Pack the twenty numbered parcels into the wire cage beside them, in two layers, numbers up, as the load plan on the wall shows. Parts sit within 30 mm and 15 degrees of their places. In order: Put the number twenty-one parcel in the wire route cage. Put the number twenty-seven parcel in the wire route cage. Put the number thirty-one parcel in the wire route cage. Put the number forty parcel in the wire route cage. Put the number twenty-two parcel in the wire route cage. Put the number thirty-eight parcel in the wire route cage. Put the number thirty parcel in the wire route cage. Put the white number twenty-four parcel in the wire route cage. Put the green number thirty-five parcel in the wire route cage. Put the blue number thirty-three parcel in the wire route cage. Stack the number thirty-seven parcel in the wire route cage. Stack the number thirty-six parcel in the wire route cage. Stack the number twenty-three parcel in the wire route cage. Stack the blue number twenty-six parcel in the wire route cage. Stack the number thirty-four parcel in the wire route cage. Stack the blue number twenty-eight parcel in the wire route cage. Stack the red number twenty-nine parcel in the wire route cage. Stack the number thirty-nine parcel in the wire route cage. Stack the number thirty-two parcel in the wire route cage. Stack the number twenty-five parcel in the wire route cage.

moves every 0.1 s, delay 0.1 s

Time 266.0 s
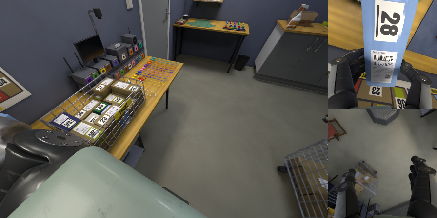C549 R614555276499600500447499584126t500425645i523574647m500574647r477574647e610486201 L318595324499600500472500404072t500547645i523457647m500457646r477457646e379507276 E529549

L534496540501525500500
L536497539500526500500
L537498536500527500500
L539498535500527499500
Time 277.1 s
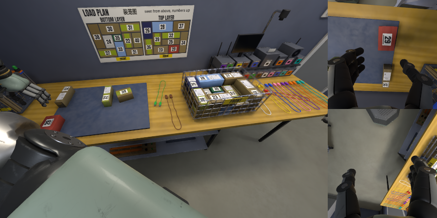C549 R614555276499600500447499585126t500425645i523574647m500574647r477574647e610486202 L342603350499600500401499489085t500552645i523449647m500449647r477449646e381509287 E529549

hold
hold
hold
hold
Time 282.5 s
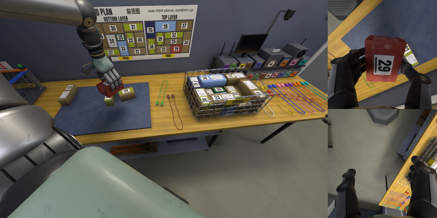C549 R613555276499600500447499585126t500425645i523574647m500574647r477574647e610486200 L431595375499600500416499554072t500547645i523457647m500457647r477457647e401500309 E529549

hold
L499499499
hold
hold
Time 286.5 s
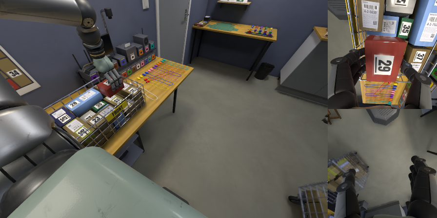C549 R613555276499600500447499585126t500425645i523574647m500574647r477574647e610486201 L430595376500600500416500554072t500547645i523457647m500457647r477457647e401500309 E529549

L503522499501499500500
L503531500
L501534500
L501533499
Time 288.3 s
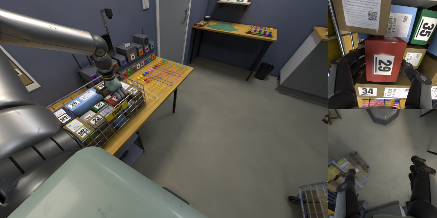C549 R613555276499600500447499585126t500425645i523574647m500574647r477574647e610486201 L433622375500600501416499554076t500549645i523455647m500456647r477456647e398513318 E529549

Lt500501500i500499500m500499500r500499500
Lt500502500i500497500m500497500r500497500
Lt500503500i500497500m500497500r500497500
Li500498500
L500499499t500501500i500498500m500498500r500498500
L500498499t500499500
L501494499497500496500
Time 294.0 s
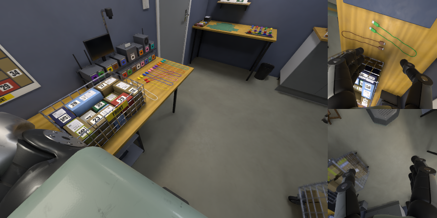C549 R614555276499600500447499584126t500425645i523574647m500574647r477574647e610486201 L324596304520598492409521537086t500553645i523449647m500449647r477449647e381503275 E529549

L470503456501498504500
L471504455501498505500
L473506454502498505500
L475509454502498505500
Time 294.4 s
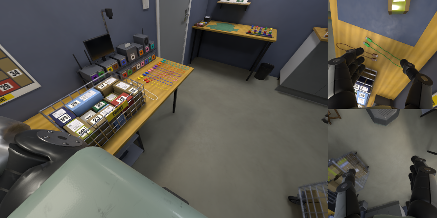C549 R614555276499600500447499585126t500425645i523574647m500574647r477574647e610486201 L311598285514599495407515534086t500553645i523449647m500449647r477449647e378507266 E529549

L476512453501498505500
L477515454501498505500
L479519455501498505500
L482524457501498505500
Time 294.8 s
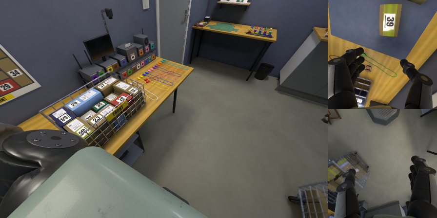C549 R614555276499600500447499585126t500425645i523574647m500574647r477574647e610486202 L300605265507600498405508532086t500553645i523449647m500449647r477449647e374514257 E529549

L486528463501498504500
L489530469501498504500
L493528481500498504500
L497523490500498503500
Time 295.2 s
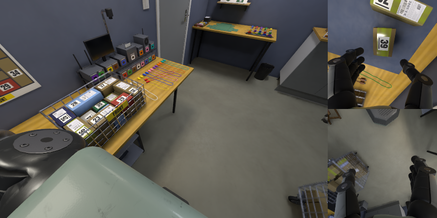C549 R614555276499600500447499585126t500425645i523574647m500574647r477574647e610486202 L293617250502600500404502529086t500553645i523449647m500449647r477449647e371523249 E529549

L500512496
L501503499500500501500
hold
L501498499
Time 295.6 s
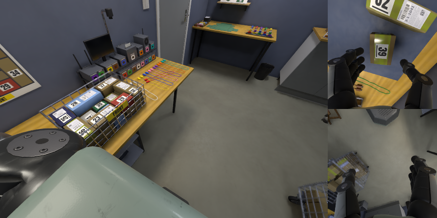C549 R614555276499600500447499585126t500425645i523574647m500574647r477574647e610486202 L293622249500600500404500528086t500553645i523449647m500449647r477449647e370524248 E529549

hold
hold
hold
L501498500
hold
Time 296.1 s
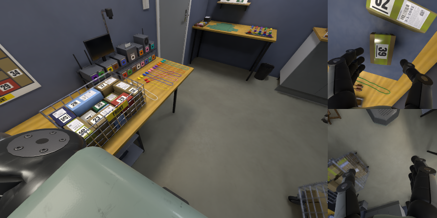C549 R614555276499600500447499584126t500425645i523574647m500574647r477574647e610486202 L293622249500600500404500528086t500553645i523449647m500449647r477449647e370524248 E529549

L501499500
hold
hold
L502512498
L503525497500501500500
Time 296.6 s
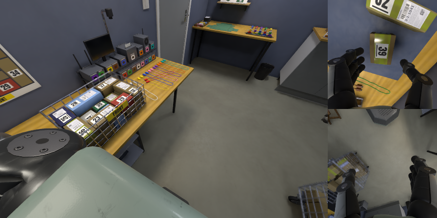C549 R614555276499600500447499585126t500425645i523574647m500574647r477574647e610486202 L293624249500600500404500528086t500553645i523449647m500449647r477449647e370525247 E529549

L503532498
L501533499
L501527499
L501518499
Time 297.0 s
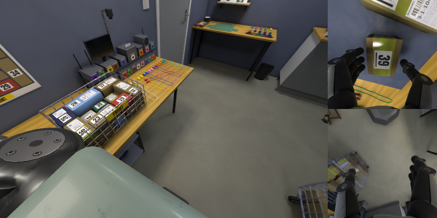C549 R614555276499600500447499584126t500425645i523574647m500574647r477574647e611486202 L294638249500600500404500529086t500553645i523449647m500449647r477449647e368533247 E529549

L501509499
hold
hold
hold
Lt500497500i500501500m500501500r500501500
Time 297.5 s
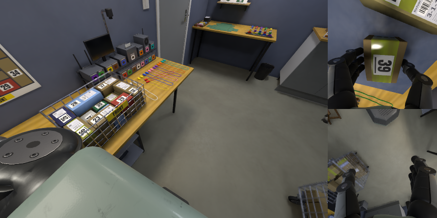C549 R614555276499600500447499585126t500425645i523574647m500574647r477574647e610486202 L293640249500600500404500529085t500552645i523449647m500449647r477449647e367535247 E529549

Lt500494500i500505500m500504500r500505500
Lt500493500i500508500m500508500r500508500
Lt500492500i500505500m500510500r500510500
Lt500501500i500505500m500504500r500505500
Lt500501500i500501500m500499500r500500499
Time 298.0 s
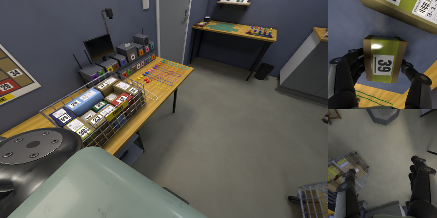C549 R614555276499600500447499584126t500425645i523574647m500574647r477574647e610486202 L294640249500600500404500529076t500549645i523455647m500455647r477456647e367535247 E529549

Lt500494500i500503500m500502500r500502500
Lt500487500i500505500m500505500r500504500
L501497500t500485500i500506500m500507500r500506500
L501485500t500485499i500509500m500509500r500509500
L501471502500499500500m500510499
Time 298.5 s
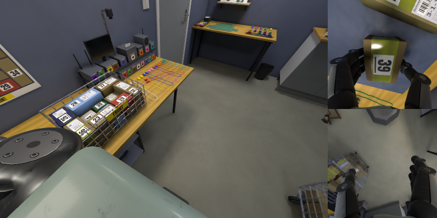C549 R614555276499600500447499584126t500425645i523574647m500574647r477574647e611486202 L294638249500600500404500529073t500546645i523456647m500456647r477456647e368533247 E529549

L502461511500496500500i500510499r500509499e506478502
L504456521501493500500i500509499
L506458530501492499500
L507463537500491499500
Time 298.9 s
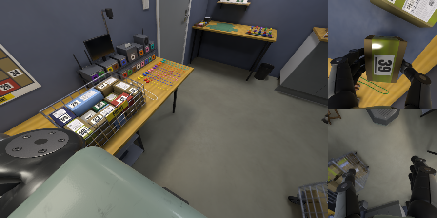C549 R614555276499600501447499585126t500425645i523574647m500574647r477574647e610486202 L295620258500600500402500520072t500547645i523457647m500457647r477457646e371522249 E529549

L509469542500490500500
L511472544500490500500
L513474544500490500500
L515477544501490500500
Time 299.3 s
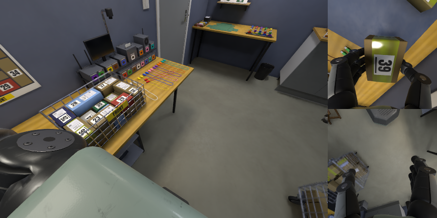C549 R614555276499600500447499584126t500425645i523574647m500574647r477574647e610486202 L299608277500600499400500505072t500547645i523457647m500457647r477457646e374514256 E529549

L517480544501490499500
L519482545500490499500
L522484546500490500500
L524486545501490500500
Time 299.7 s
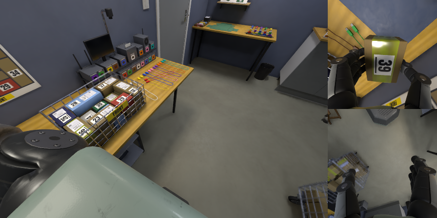C549 R614555276499600500447499585126t500425645i523574647m500574647r477574647e610486202 L308601297500600499401500489072t500547645i523457647m500457647r477457646e376509263 E529549

L526487542501490499500
L528489542501490499500
L530491540500490500500
L533492540500489500500
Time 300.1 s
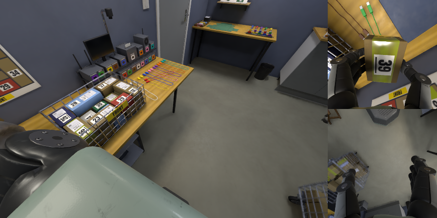C549 R614555276499600500447499584126t500425645i523574647m500574647r477574647e610486202 L320596316500600500404500474072t500547645i523457647m500457647r477457646e377507267 E529549

L535494538501489499500
L537495536501489499500
L539496535500489500500e503498511
L540497532500489500500e503497512
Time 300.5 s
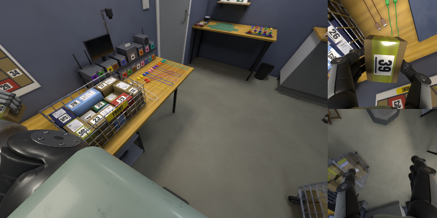C549 R614555276499600500447499585126t500425645i523574647m500574647r477574647e610486201 L336594333500600500409500458072t500547645i523457647m500457647r477457646e378507272 E529549

L542498530501488499500e504496511
L544499528501488499500e506495511
L546499525500488500500
L547498523500488500500e504497511
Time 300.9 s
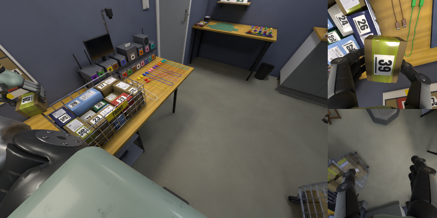C549 R614555276499600500447499584126t500425645i523574647m500574647r477574647e610486201 L355594346500600500419499442072t500547645i523457647m500457647r477457646e380505276 E529549

L549498520501488499500e505495510
L549498516501488499500e503499509
L550498513500487499500e504498510
L551499510500487499500e506495511
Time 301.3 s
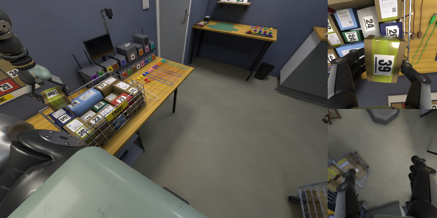C549 R614555276499600500447499585126t500425645i523574647m500574647r477574647e610486201 L377594354500600500431500428072t500547645i523457647m500457647r477457646e382503281 E529549

L550499507500488500500e504498510
L545499504500489500500e502502509
L536498501501491499500e504498507
L525498499501493499500e507492504
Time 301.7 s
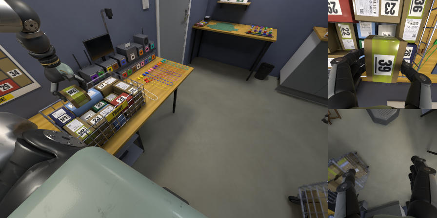C549 R614555276499600500447499585126t500425645i523574647m500574647r477574647e610486201 L396594356500600500444500417072t500547645i523457647m500457647r477457646e384502284 E529549

L513498499e506494503
hold
hold
hold
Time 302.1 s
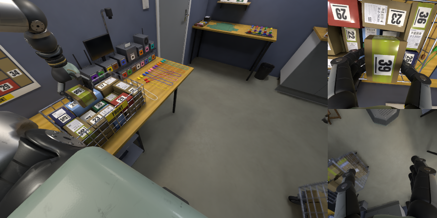C549 R614555276499600500447499584126t500425645i523574647m500574647r477574647e610486201 L400594356500600500446500416072t500547645i523457647m500457647r477457646e385501285 E529549

L500499498
L501500497
L501509495
L500521494
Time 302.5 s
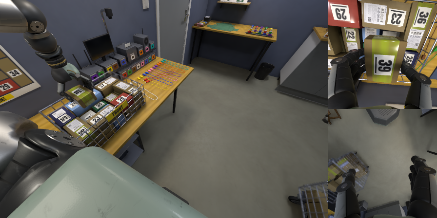C549 R614555276499600500447499584126t500425645i523574647m500574647r477574647e610486201 L400596356500600501446501416072t500547645i523457647m500457647r477457646e384502284 E529549

L500531494500500499500
L500536496
L500535498
L500530499
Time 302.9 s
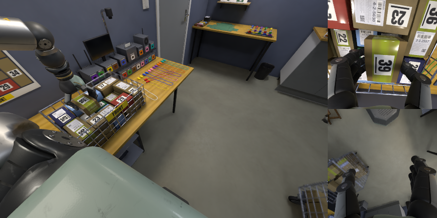C549 R614555276499600500447499584126t500425645i523574647m500574647r477574647e610486201 L400611354501600500446501416072t500547645i523457647m500457647r477457646e381509287 E529549

L500524498
L500519498
L501514498
L500510498
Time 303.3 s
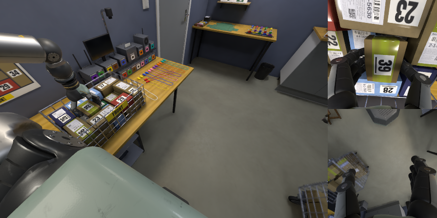C549 R614555276499600500447499585126t500425645i523574647m500574647r477574647e610486201 L400621354501600500446501416072t500547645i523457647m500457647r477457646e379514290 E529549

L500504499
L500500499
hold
hold
hold
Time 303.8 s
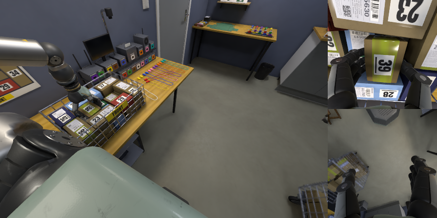C549 R614555276499600500447499584126t500425645i523574647m500574647r477574647e610486201 L400622354501600501446501416072t500547645i523457647m500457647r477457646e379514291 E529549

hold
Lt500492500i500504500m500504500r500503500
Lt500499500i500500501m500500501r500500501
Lt500501500i500499500m500499500r500499500
hold
Lt500501500i500500499m500500499r500500499
Lt500501500i500499500m500499500r500499500
